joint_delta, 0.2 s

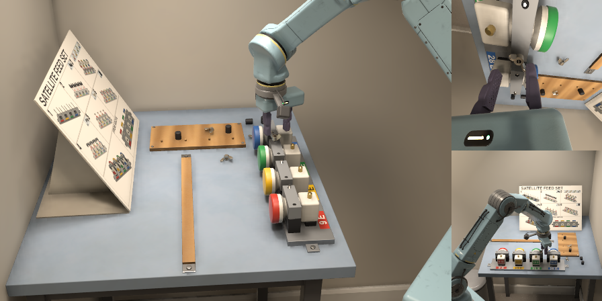R joints 9 41 7 94 -21 54 14, 610 -37 99, 0 0 -100, 45 89 0, 40. Torso joints 512. Base. Camera -3 929 692, 53 -69 -49, -80 -61 -1

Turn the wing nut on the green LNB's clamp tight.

R516497491506509495509500 B500500500
